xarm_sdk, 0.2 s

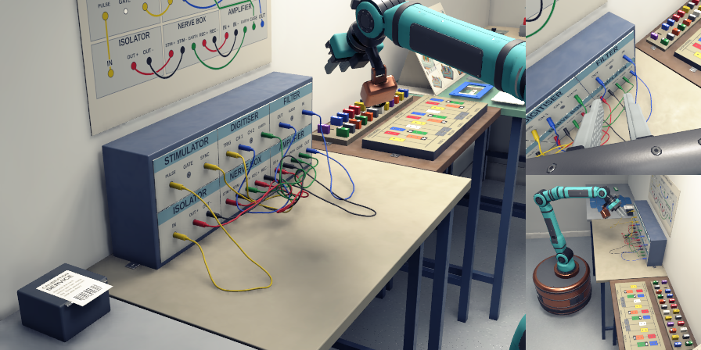R 629 -120 349, 72 -25 -64, -33 -94 0, 27. Camera -421 1144 760, 66 -65 -38, -70 -71 -2
arm.set_servo_cartesian([628.6, -120.3, 349.4, 179.7, -49.9, -19.1])
arm.set_gripper_position(211)

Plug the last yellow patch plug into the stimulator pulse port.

finish()
